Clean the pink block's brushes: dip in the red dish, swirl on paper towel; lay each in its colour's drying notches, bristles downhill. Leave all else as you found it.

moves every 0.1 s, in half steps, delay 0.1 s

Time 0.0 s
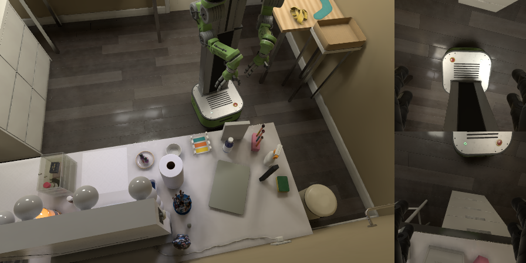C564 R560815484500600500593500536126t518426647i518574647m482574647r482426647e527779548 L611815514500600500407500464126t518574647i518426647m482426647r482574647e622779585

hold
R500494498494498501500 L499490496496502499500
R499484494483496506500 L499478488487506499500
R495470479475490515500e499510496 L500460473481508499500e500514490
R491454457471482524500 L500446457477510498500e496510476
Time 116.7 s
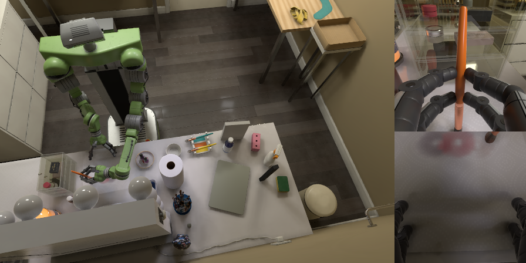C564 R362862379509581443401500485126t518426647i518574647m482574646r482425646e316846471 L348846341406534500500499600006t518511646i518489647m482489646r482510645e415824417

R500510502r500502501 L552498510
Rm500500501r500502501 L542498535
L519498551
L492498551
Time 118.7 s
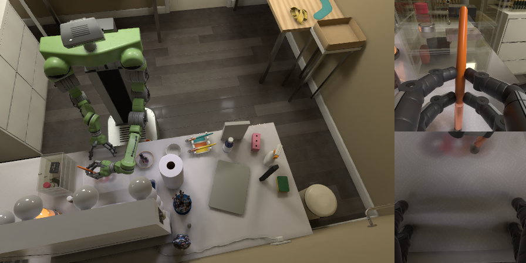C564 R362862379509582443401500485126t518426647i518574647m482574647r482426647e316846471 L353846349406534499499500600006t518511646i518489647m482489646r482510645e417829426

L484500452
L508500451
L533498461
L549498482
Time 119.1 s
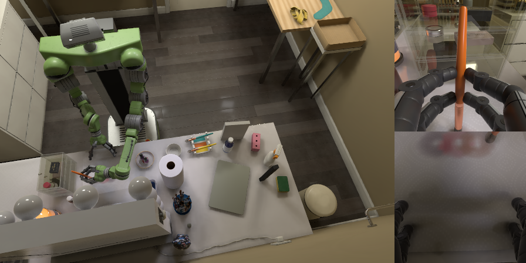C564 R362862379509582443401500485126t518426647i518574647m482574646r482426647e316846471 L348846341406534500500499600006t518511646i518489647m482489646r482510645e415824417

L554498509
L542498535
L517498551
L490500552
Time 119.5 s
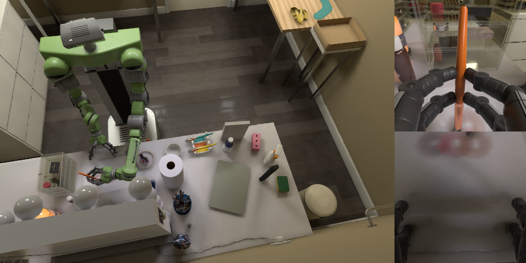C564 R362862379509582443401500485126t518426647i518574647m482574646r482426647e316846471 L358845341406534500499500600006t518511646i518489647m482489646r482510645e419825419

L465500542
L451500520
L449502492
L459500469
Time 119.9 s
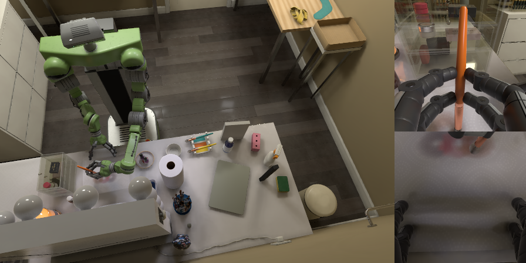C564 R362862379509582443401500485126t518426647i518574647m482574646r482426647e316846471 L353846349406534499499500600006t518511646i518489647m482489646r482510645e417829426

L482500453
Rr500502500 L508500451
Rm500499501 L533498461
L549498482
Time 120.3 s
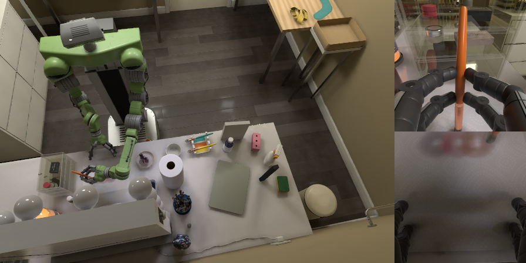C564 R362862379509582443401500485126t518426647i518574647m482574646r482426647e316846471 L348846341406534500500499600006t518511646i518489647m482489646r482510645e415824417

L552498510
L539498533
L516500549
Rr500502501 L492500551
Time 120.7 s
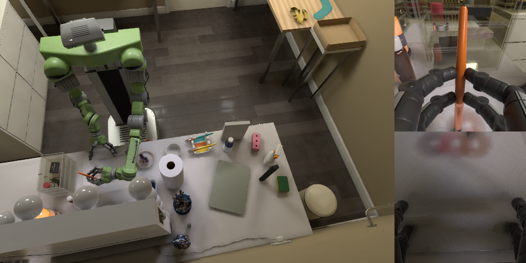C564 R362862379508582443401499485126t518426647i518574647m482574647r482426646e316846471 L358846341406534500499500600006t518511646i518489647m482489646r482510645e419824419

L467500541
Rr500502502 L450500521
L447502493
L459500469
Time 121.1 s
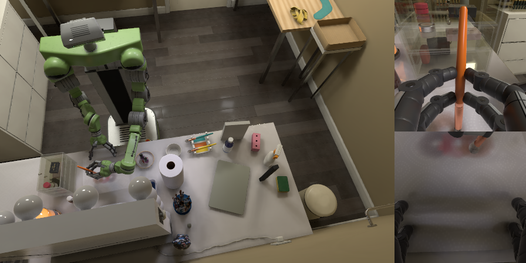C564 R362862379508582443401499485126t518426647i518574647m482574647r482426646e316846470 L353846349406534499499500600006t518511646i518489647m482489646r482510645e417829426

L482500453
L508500451
L533500461
Rm500499500 L549498482
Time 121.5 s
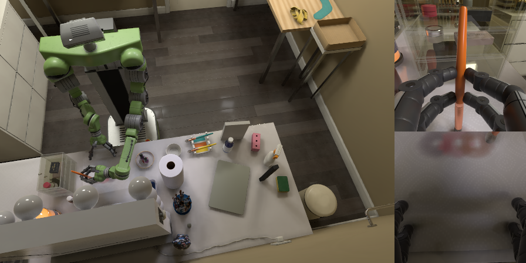C564 R362862379509582443401500485126t518426647i518574647m482574647r482426647e316846471 L348846341406534500500499600006t518511646i518489647m482489646r482510645e415823417

L552498510t501477488i500533481m500532480r500471484
L541498533
L519498551
Rr500502500 L492500551
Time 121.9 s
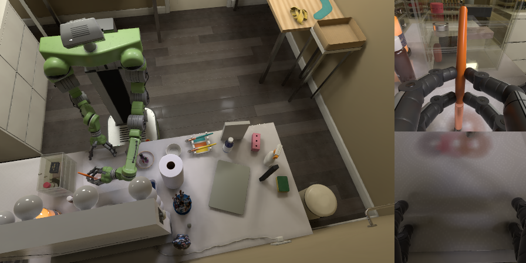C564 R362862379509582443401500485126t518426647i518574647m482574646r482426647e316846471 L358846341406534500499500600006t519511646i518489647m482489646r482511646e419824419

L465500542
L450500521
L447502493
L459500469
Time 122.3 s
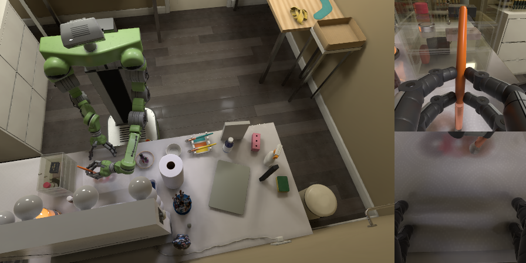C564 R362862379509582443401500485126t518426647i518574647m482574646r482426646e316846471 L353846349406534499499500600006t519511646i518489647m482489646r482511646e417829426

L482500453
L508498451
Rm500498501 L533494461
L542486479
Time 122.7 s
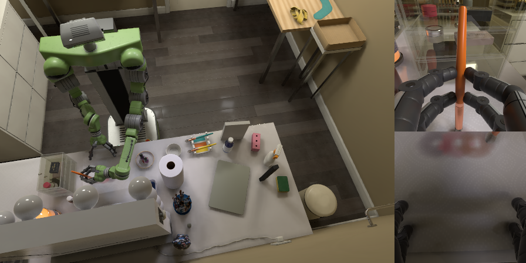C564 R362862379508582443401500485126t518426647i518574647m482574646r482426646e316846470 L348846341406534500500499600006t519511646i518489647m482489645r482511646e415823417

Rr500502502 L525470502
L506464517
hold
L499492504
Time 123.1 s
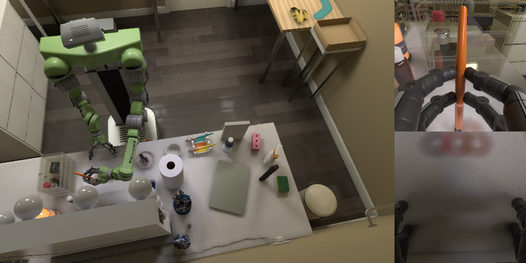C564 R362862379509582443401500485126t518426647i518574647m482574646r482426647e316846471 L353841340406534500500500600006t519511646i518489647m482489646r482511646e417821417

hold
hold
Rr500502500
hold
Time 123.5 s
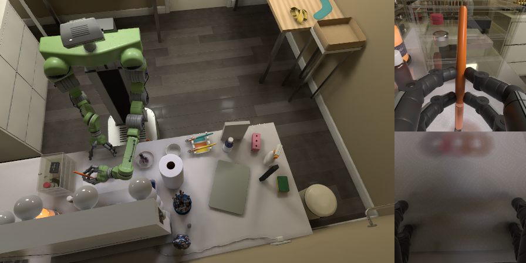C564 R362862379509582443401500485126t518426647i518574647m482574646r482426647e316846471 L353840340406534500500500600006t519511646i518489647m482489646r482511646e417821417

R499504502
R499496502 L500500502500500498500
R498480500 L502496501494502491500
R500464500m500499501 L504490501486504485500
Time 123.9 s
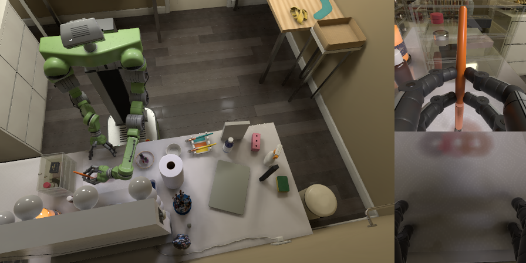C564 R362862379508582443401500485126t518426647i518574647m482573647r482427647e317846471 L353840340406535500500500600006t519511646i518489647m482489646r482511646e417821417

R500450498493502498500m500501500r500499500 L514484497475508475500
R496442493484504496500 L527482493467512467500
R494430483478506493500 L545476489460518463500
R492420475475506492500 L563476488454522458500
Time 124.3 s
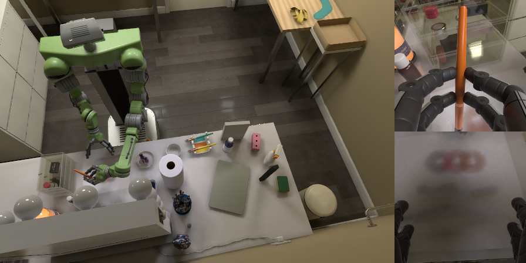C564 R361851378509578438401501487126t518426647i518574647m482573647r482426647e317844469 L358838338414552497508519598006t519511646i518489647m482489646r482511646e416818416

R491416471472506488500 L578474489450528457500
R490416469470506487500 L587476495448532457500
R489424474472506488500 L596478503449534459500
R490434478475504490500 L599480510451536459500
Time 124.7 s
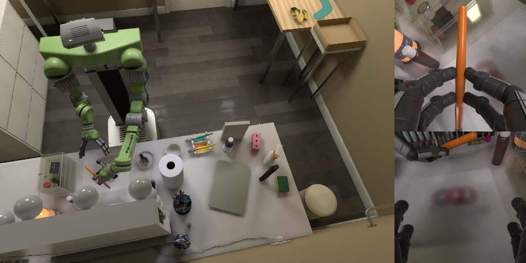C564 R359833371512563423401507490126t518426647i518574647m482573647r482426647e319844467 L375833336432573490537545581006t519511646i518489647m482489645r482511646e419813415

R494448483479502491500 L603484517452538458500t499477488i501533481m501531481r501471483
R495462489484502492500 L603486526454540458500
R497478495 L606490537459544459500
R500490500 L609492547460544456500
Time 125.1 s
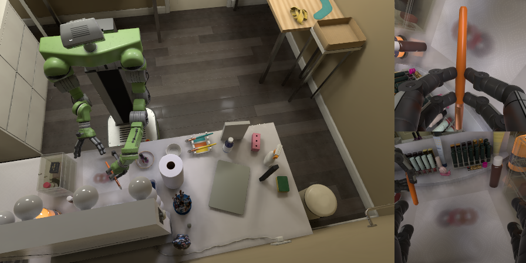C564 R358823367514552416401512491126t518426647i518574647m482573647r482426647e320846466 L397830339451584478570553549006t518511646i518489647m482489646r482511646e423814419

L611496555463544458500e524518554
R500500502 L610498561467546457500
L608500568471546458500
L604504571475542459500
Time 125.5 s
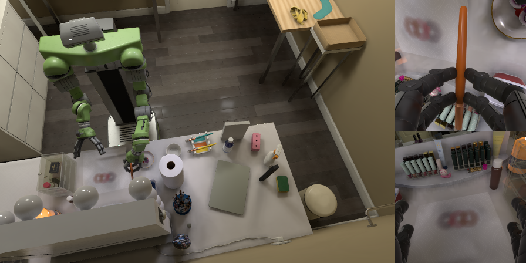C564 R358823367514551415401512491126t518426647i518574647m482573647r482426647e320845466 L420829350469589467593536510006t518511646i518489647m482489646r482511646e428819430

L605506573480540460500
L605508573484540459500
L603510573488538460500
L603512575490538461500
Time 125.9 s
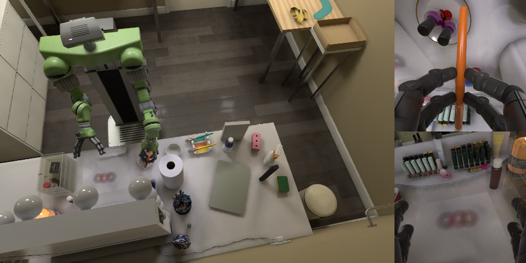C564 R358823367514551415401512491126t518426647i518574647m482573647r482426647e320845466 L443830365485590460597507479006t518511646i518489647m482489646r482511646e433825442

L603512573495536462500
L604512571499534463500
L606514568504534466500
L607516566506534468500
